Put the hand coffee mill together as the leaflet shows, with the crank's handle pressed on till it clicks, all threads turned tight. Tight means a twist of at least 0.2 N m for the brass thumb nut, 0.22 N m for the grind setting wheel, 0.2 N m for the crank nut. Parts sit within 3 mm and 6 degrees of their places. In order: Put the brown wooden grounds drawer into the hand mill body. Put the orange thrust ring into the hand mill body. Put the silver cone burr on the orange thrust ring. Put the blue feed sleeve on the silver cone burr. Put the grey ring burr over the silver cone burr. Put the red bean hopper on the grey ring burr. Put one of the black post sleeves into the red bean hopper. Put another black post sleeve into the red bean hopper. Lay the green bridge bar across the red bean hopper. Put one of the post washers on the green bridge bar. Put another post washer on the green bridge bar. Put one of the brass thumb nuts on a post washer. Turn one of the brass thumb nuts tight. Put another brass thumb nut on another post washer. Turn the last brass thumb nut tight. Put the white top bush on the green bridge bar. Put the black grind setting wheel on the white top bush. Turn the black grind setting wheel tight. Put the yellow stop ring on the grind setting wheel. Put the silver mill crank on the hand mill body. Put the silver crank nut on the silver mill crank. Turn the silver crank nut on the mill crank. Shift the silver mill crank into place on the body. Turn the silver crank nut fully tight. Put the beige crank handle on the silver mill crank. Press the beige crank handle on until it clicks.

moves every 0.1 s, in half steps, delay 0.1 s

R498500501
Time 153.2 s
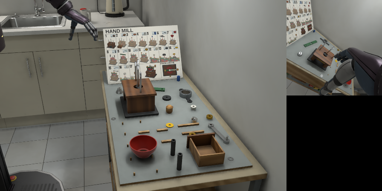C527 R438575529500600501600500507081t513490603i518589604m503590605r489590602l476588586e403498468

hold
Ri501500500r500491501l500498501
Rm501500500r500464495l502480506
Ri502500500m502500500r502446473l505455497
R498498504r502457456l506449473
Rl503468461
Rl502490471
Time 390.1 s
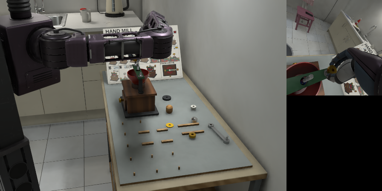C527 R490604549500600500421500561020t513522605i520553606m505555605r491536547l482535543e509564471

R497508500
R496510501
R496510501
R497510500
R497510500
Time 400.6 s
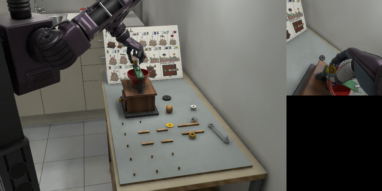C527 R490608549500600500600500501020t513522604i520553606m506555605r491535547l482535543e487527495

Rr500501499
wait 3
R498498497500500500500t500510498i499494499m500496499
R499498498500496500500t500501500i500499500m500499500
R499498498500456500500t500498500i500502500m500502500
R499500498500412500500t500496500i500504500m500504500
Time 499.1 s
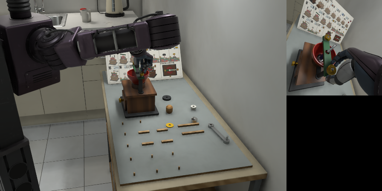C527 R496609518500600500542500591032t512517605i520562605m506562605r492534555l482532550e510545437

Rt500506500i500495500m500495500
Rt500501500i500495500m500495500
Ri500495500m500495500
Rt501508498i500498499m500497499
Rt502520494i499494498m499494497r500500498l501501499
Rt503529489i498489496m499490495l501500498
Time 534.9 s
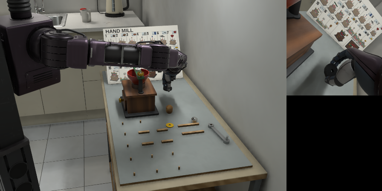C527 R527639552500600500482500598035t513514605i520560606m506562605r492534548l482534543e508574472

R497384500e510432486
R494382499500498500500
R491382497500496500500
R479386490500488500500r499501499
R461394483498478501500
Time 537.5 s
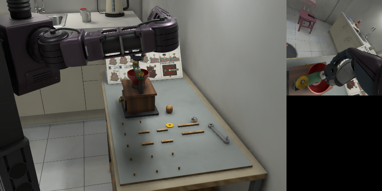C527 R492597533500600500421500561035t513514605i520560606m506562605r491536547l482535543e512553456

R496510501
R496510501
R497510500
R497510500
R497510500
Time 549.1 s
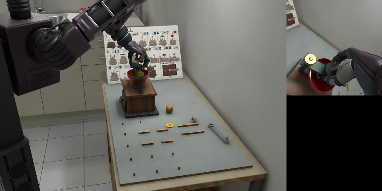C527 R493607534500600500600500502035t514515605i520562605m505562605r492536547l482535543e493523484

Rt500499500i500501500m501501500r500499500e489488505
R498498501500468500500t500498500i500503500m501503500
R498498501498420501500t500496500i500505500m500505500
R497500500500386503500i500504500e566534398
R496500498500376503500e586574372
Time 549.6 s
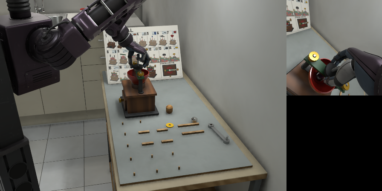C527 R493607534500600499595500532043t514510605i520566605m505566605r492535547l482535543e494522481

R497500500501376502500t499500500i500501500r500500502l500499502e578592368
R498500501502376499500i500501500r500499505l500499503e555580379
R497500502502388499500t499501500r500499504l500499505
R496500501501402502500
R496498501501414502500r500500502
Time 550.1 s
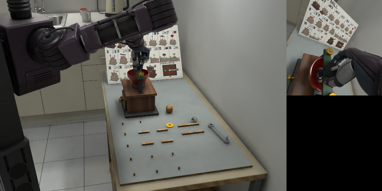C527 R493607534500600499527501596045t513510605i520568605m505568605r492534551l482533547e509537455

R498496501501420502500l500500501e506520481
R500498503503422500500r500500502l500500501e515550483
R497500502501422502500r500500502l500500501e521580488
R496500501501416502500t500505500i500495501m500496501r500500503l501499502e517584500
R494498499500402500500r500500502
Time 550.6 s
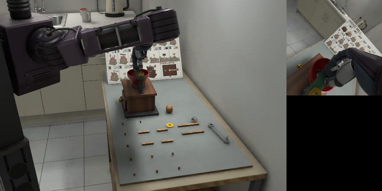C527 R493607534500600499456501590043t513511605i520567605m505567605r492534555l482533549e512548450

R494498499503404500500t500505500i500495500m500495500
R494498502503434500500t500499500i500493500m500494500
R496500501500486500500i500498500m500494500
R497500500499548498500t500504499i500498499m500499499
R500500497499590498500t500513499i499496499m500499499r500500498l500501499e496452456
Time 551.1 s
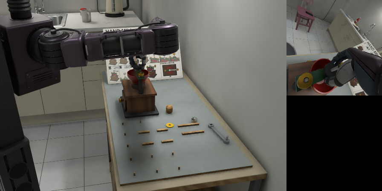C527 R492607534500600500425500566038t513511605i520562606m505561606r492534556l482532550e512555456

R499500498500600497500t501518497i499493498m500496498l500500498
R497498500502590499500t502518497i499491498m500493498r500500497
R497498502502582499500i499488498m500490498l501500498e486438498
R498498501500582500500t504517497i499489498r500500498l501500498
R497498500500582500500r500500498
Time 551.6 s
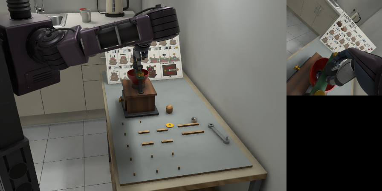C527 R493607534501600500490500600034t511515605i521562605m505562605r492534553l483533548e511543450

R497498500500588500500r500500498l500500498
R497498500502602499500
R498498501502618499500t504517496m499491497r500500498l500500498e493496573
R497498502502624499500e472460603
R496498501500626500500e445424624
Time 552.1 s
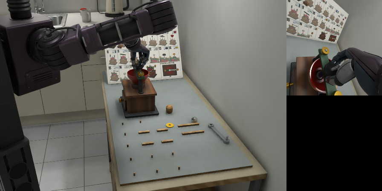C527 R493607534499600500566500575034t513514605i521562605m505561605r492533550l482533545e509540458

R497498500499624498500i498490498r500501498l500501499e419406629
R497496500498614497500e410416616
R497496500498572497500
R498496501499532498500e470480531
R500496500500508500500
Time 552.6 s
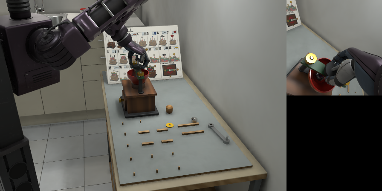C527 R493607534500600500600500503035t513514604i520562605m504561605r492534548l482534544e493523484

R498496501m501493498r499501499l500501499
Ri499491498
R497496502500502500500t501509499i500496499m500497499
R497498502500504500500t499500500i500501500m499500500r501499501l500499501e490492507
R498498504500476500500t500498500i500502500m499502500e498486490
R497498502500430500500t500496500i500504500m500504500
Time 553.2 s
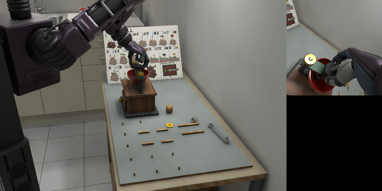C527 R493607534500600500600500501036t512513605i520562605m505561605r492535547l482534543e492523485

R496500501498392501500t501496500i500506500m500507500r500500502l500500501e561526409
R496500498498378501500t500497500m501506500r499500503l501499502e585568377
R497502500501374502500t500501500m501503500r499499503l501499504e586596365
R500500500501374502500r500500505e561590375
R497500500500384500500
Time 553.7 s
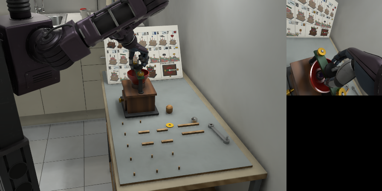C527 R492607534499600499570501572047t513509605i520568605m505569606r492534551l482533546e505531465

R496498501500400500500l500500502
R496498501501412502500r500500502
R498498504501420502500e505512482
R500498503503422500500l500500501e513546484
R498500501503424500500e519576489
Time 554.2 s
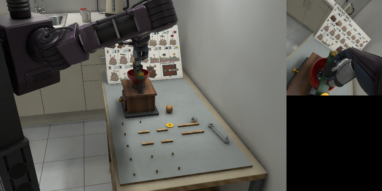C527 R492607534500600499494501600045t513510605i520568605m505569606r492534555l482533549e509537451

R497500500501418502500t500505500i500495500m500495500e518588502
R496500501500404500500
R493498500501402502500i500495500m500495500
R494498502503432500500t500499500i500495500m500494500
R496498501502478499500i500495500m500494500
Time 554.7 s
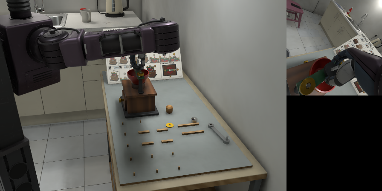C527 R493607534499600500426500567038t513513605i520563605m505563606r492534556l482533550e512555456

R498500501499542498500i500494500m500497500e500480478
R499500498498588497500t499507499i500498499m500498499
R499500498499600498500t501514498i499496499m500496498r500500498l500501498e493438461
R499500498502590499500t502519497i499493498m500492497l501500498
R500500500502584499500i499492498m499491497r500500497l501500498e485432496
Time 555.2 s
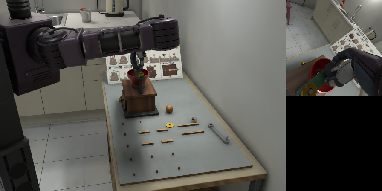C527 R493607534501600499456501590036t512513604i520561605m505562606r492534555l482533549e512549451

R497500500500582500500l501500498
R497498500500584500500t502516497r500500498l500500498
R498498501500588500500r499500498l500500498
R498498501502602499500
R498498501502616499500t503516497r500500498l500500498e493496571
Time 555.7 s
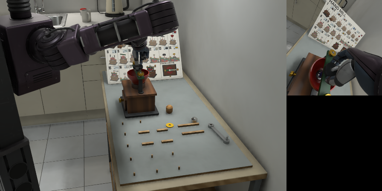C527 R493607534500600499530501595035t513514604i520561605m505562605r492534551l483533546e510540454

R497498500502624499500e479474595
R496498501499626498500i498491498r500500498l500501498e452440621
R497498500499624498500e427416626
R497496500499614498500e413416617
R497496500500578497500r500501499l500501499e435444575
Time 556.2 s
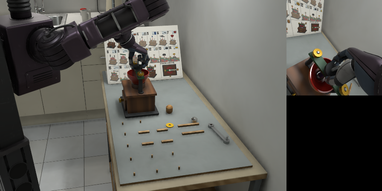C527 R493607534499600500594501535035t513514604i520561605m504562605r492533549l482534544e502531474

hold
hold
hold
Rm501491497r500501499
hold
